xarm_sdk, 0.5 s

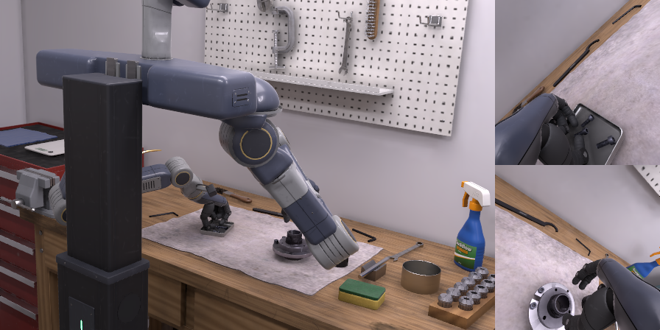R 439 -113 120, 0 0 -100, 98 -19 0, 48, tips 15 15 125, 24 79 126, 6 78 125, -10 40 66, -22 39 59. L 460 169 3, 12 -2 -99, -98 13 -12, 6, tips 17 -32 106, 18 -62 108, 6 -44 74, -10 -40 66, -22 -39 60. Base. Camera -932 -956 677, 78 57 -26, 60 -80 4
right.set_servo_cartesian([439.3, -113.2, 119.9, 180.0, 0.1, 79.0])
right.set_gripper_position(428)
right.move_thumb(15.2, 15.0, 124.6)
right.move_index(24.1, 78.7, 125.8)
right.move_middle(6.4, 78.0, 125.5)
right.move_ring(-9.6, 40.3, 65.9)
right.move_little(-21.6, 39.5, 59.1)
left.set_servo_cartesian([459.5, 168.9, 3.4, -173.0, -0.2, -97.4])
left.set_gripper_position(55)
left.move_thumb(17.4, -31.5, 106.1)
left.move_index(18.0, -61.9, 107.8)
left.move_middle(5.9, -43.7, 74.1)
left.move_ring(-9.8, -40.2, 66.0)
left.move_little(-21.6, -39.2, 59.7)
base.move(0.0, 0.0, 0.0)

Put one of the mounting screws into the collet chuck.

right.set_servo_cartesian([439.6, -113.3, 119.8, 180.0, 0.1, 79.0])
right.set_gripper_position(431)
right.move_thumb(15.2, 15.1, 124.6)
right.move_middle(6.3, 78.1, 125.4)
right.move_ring(-9.6, 40.3, 65.4)
right.move_little(-21.4, 39.5, 59.2)
left.set_servo_cartesian([459.7, 169.0, 2.8, -173.0, -0.2, -97.4])
left.set_gripper_position(3)
left.move_thumb(17.4, -36.0, 106.1)
left.move_index(18.0, -57.4, 107.7)
left.move_middle(5.8, -43.6, 73.5)
left.move_ring(-9.8, -40.2, 66.1)
left.move_little(-21.4, -39.3, 59.8)
